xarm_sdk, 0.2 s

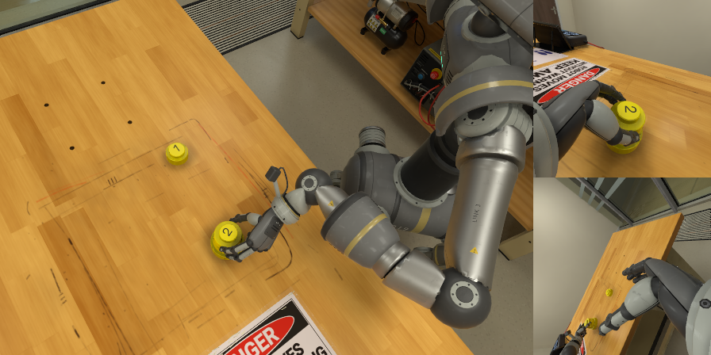R 576 -173 1106, 9 99 -6, 91 -11 -40, 81, tips 13 -10 103, 18 89 104, 3 90 105, -11 90 102, -24 88 86. L 623 428 898, 74 -3 -67, -4 -100 0, 52, tips 13 -8 104, 20 -73 105, 5 -72 105, -8 -34 48, -18 -34 43. Camera 613 693 1660, -5 -48 -88, -98 -15 14
right.set_servo_cartesian([576.3, -172.6, 1106.2, -98.0, -65.9, 1.8])
right.set_gripper_position(850)
right.move_thumb(12.5, -10.3, 103.3)
right.move_index(17.8, 89.0, 104.3)
right.move_middle(3.3, 89.6, 105.3)
right.move_ring(-10.6, 89.9, 102.2)
right.move_little(-23.7, 87.8, 85.8)
left.set_servo_cartesian([622.8, 427.5, 897.8, -179.7, -47.6, -2.5])
left.set_gripper_position(549)
left.move_thumb(12.9, -7.8, 104.4)
left.move_index(20.0, -72.7, 105.3)
left.move_middle(5.0, -72.2, 104.9)
left.move_ring(-8.1, -34.2, 47.9)
left.move_little(-17.9, -33.9, 43.5)

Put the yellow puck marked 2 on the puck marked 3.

right.set_servo_cartesian([576.1, -172.6, 1106.3, -97.9, -65.9, 1.8])
left.set_servo_cartesian([622.4, 427.5, 896.9, -179.6, -47.5, -2.6])
left.set_gripper_position(584)
left.move_thumb(13.1, -5.6, 104.5)
left.move_index(20.2, -74.7, 105.2)
left.move_middle(5.0, -74.1, 105.2)
left.move_ring(-8.1, -34.3, 47.7)
left.move_little(-17.6, -34.0, 43.5)
